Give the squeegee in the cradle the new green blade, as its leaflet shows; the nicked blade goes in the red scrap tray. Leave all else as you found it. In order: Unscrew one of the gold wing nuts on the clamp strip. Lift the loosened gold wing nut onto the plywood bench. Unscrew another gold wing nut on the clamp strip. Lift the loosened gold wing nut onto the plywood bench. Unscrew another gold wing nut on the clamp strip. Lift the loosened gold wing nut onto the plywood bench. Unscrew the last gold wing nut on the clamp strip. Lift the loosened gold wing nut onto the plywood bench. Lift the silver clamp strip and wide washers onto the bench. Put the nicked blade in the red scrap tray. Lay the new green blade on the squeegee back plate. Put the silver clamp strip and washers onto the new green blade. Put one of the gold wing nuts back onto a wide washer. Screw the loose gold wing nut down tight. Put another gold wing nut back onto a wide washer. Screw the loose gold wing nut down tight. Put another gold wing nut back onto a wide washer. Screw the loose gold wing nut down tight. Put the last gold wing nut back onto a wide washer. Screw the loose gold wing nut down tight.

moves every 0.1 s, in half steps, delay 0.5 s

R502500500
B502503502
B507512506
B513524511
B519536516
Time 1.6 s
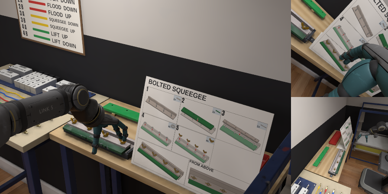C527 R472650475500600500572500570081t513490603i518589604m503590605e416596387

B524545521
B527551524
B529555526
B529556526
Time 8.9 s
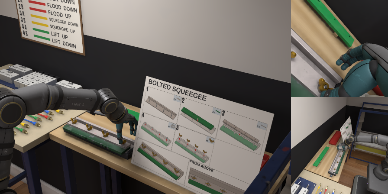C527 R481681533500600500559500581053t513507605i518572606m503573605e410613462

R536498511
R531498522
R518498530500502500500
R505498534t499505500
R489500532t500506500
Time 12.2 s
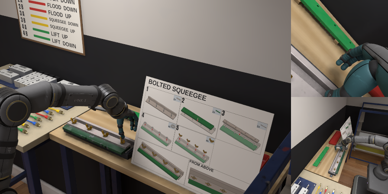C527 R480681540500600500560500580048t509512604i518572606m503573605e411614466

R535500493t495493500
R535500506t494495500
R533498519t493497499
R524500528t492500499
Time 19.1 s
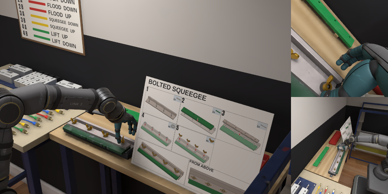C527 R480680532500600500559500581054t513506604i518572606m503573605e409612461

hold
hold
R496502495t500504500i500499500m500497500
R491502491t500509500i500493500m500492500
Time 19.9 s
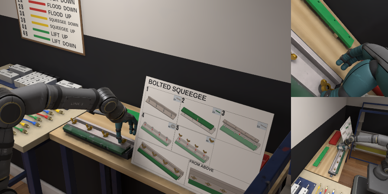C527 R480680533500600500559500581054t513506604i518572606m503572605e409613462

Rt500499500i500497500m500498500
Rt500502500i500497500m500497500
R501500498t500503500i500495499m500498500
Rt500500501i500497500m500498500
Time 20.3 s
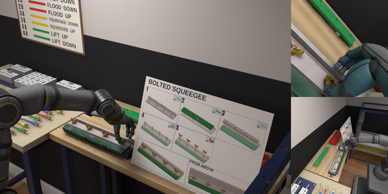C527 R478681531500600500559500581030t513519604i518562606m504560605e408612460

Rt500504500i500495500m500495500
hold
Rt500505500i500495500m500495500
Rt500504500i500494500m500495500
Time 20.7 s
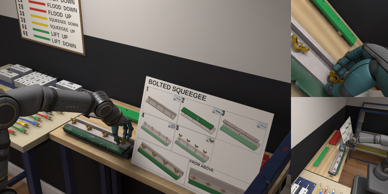C527 R477682530500600500559500581023t513521604i518556606m504557605e407611458

Rt500504500i500494500m500495500
Rt500505500i500494500m500495500
Rt499500500i500499500m500495500
Rt500503499i500496498m500499499
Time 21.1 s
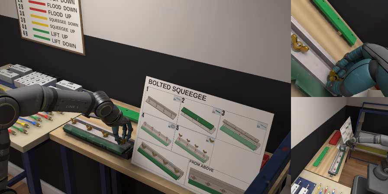C527 R477682530500600500559500581015t513525604i518551605m504552605e407611458

Rt501509497i499493497m500498498
Rt501511497i499492497
Rm500497499
hold
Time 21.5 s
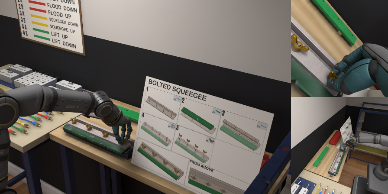C527 R477682530500600500559500581007t513528605i518547606m504548606e407611458

Rm500496498
hold
hold
hold
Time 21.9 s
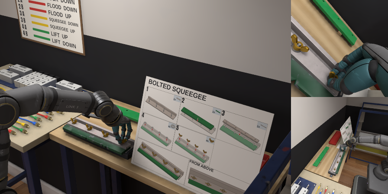C527 R477682530500600500559500581005t513529604i518546606m503548605e407611458

R502498501t500510497i500492497
R502494501
R502492501
R500490500t500511496
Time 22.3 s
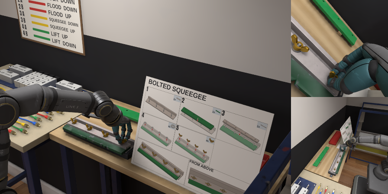C527 R477682530500600500559500581005t513529604i518546606m503547605e407611458

R500488500
R500488500m501496498
Rt501511496m501495498
hold
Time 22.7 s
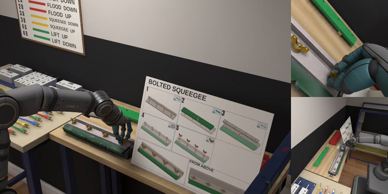C527 R477681530500600500559500581004t513529604i518544605m503547605e407611458

hold
R507490510
R514484525
R525486550i498493497m500494497
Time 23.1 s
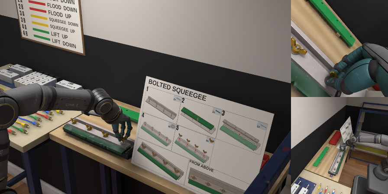C527 R477679530500600500559500581004t513530604i519544605m503548605e407611458

R536496573t502512496
R543516588
R543536588e540544581
R532558568503502500500
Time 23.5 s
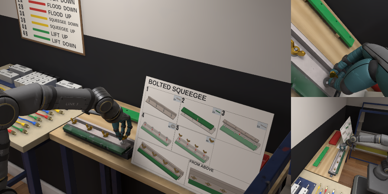C527 R477678531500600500559500581004t513530604i519544605m503548605e407611458

R521572542
R510568520
R505554506
R502530501
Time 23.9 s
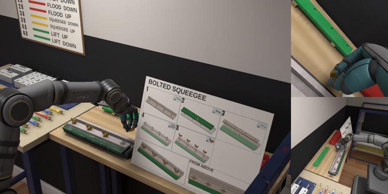C527 R484679544500600499559501581004t513530604i517544605m503547605e413615468

hold
hold
Rt500509497i500494498m501496499
Rt500503499i500498499m500499499
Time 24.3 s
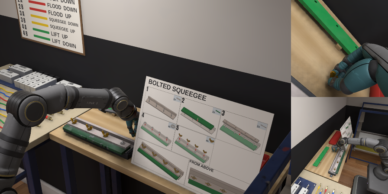C527 R487691552500600500559500581003t513530604i517544605m503547605e418622478

Rt500499500i500501500m500501500
R502498501t500499500
Rt500498500i500502500m500502500
Rt500498500i500502500m500502500
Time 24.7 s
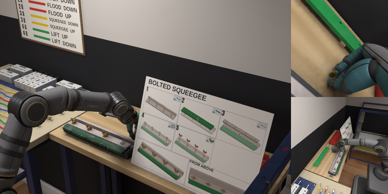C527 R487693552500600501559500581003t514530604i517544605m503547605e419623478

Rt500494500i500508500m500506500
Rt500493500i500511500m500508500
Rt500496500
R501492498i500504500m500503500
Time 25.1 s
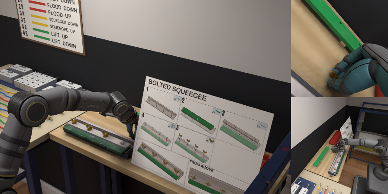C527 R487693552500600501559500581007t513528604i517546605m503549605e419623478

R500474497t500495500i500506500m500506500
R495446496t500489500i500511500m500511500
R484418495t500485500i500515500m500514500
R464410489
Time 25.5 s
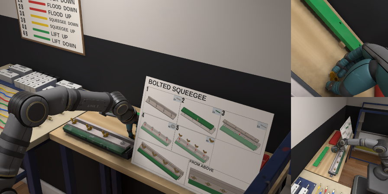C527 R487693552500600501559500581020t513522604i517554605m503555605e419623478

R434424479
R410456471
R402494468
R414522472
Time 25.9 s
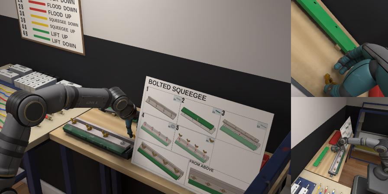C527 R486685552500600501559499581041t513513604i517566605m503567605e417621476

R446540483
R476538492
R494526498
hold
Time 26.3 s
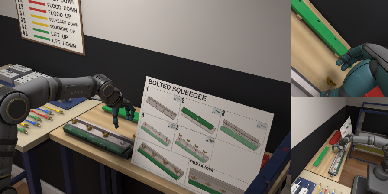C527 R474675548500600501559499580053t513506604i517572605m503572605e410615470

hold
hold
hold
R516498499
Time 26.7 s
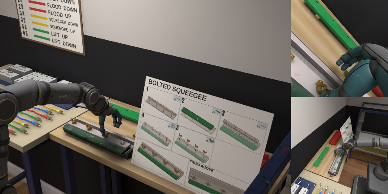C527 R465681545500600501559499580054t513506604i517572605m503572605e405612463

R529498501
R535500510
R530500524
R518500533t499503500
R507500535500500500500t498506500
R490500530
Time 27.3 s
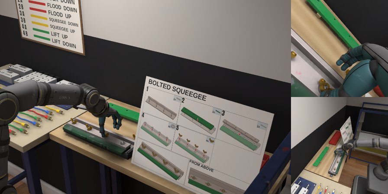C527 R465682545500600501559500581054t513506604i517572605m503572605e405612463

R478500524t501507501
R469498515t502506501
R468500504t503505501
R467500491t504502500
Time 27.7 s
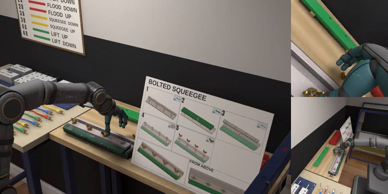C527 R470681548500600500559500580058t513502604i517572605m503572605e408614468

R471500479t504500500
R480500470t505497500
R493500465t504495500
R505500466t502493500
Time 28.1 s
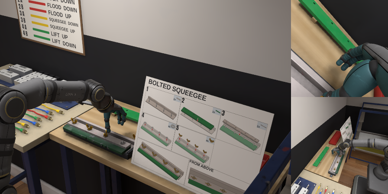C527 R468681552500600500559500581052t510508604i517572605m503572605e407615470

R517500470t500492500
R526500477t498492500
R534498487t496493500
R534498500t495495500
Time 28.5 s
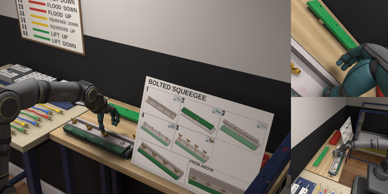C527 R462681550500600501559500581047t513513604i517572605m503572605e405613466

R533498512t494497500
R528500523t494500500
R520500530t494503500
R508500533t495506500
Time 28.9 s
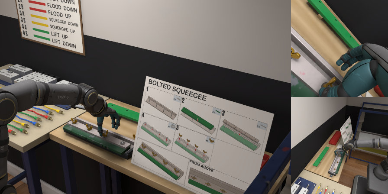C527 R465681544500600500559500580053t518506605i517572605m503572605e405612463

R495498534t497508500
R484498528t499508500
R475500521t502508500
R470500508t504507500
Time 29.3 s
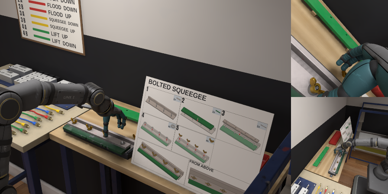C527 R470681546500600500559500580060t514499604i517572605m503572605e407614468

R467500498t505506500
R469500485t506503500
R474500474t507500501
R485500467t507497501
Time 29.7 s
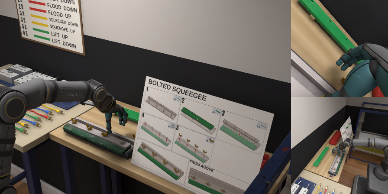C527 R469681551500600500559500581057t507503604i517572605m503572605e408615470

R496500465t506494501
R509502467t503492501
R521502471t501491500
R529502481t498491500
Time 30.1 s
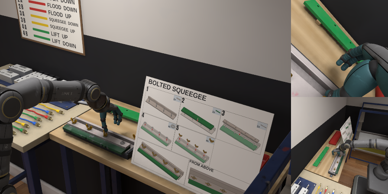C527 R464681552500600501559500581047t508512603i517572605m503572605e405614468

R536500491t496492500
R535500506t494494500
R534500515t492497499
R524500525t492501499
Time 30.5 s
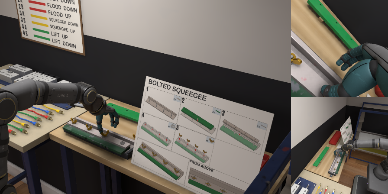C527 R462681546500600501559500581047t517512605i517572605m503572605e404612463

R515498531t492504500
R501498533t495506500
R489500532t498507500
R480500525t501508500
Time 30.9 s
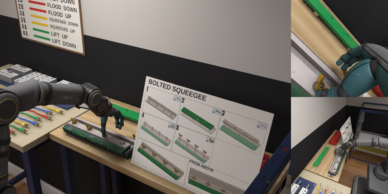C527 R468681545500600500560500580058t518502605i517572605m503572605e406613464

R472500514t503508501
R469500502t505507501
R471500492t506505501
R497500490t507502501
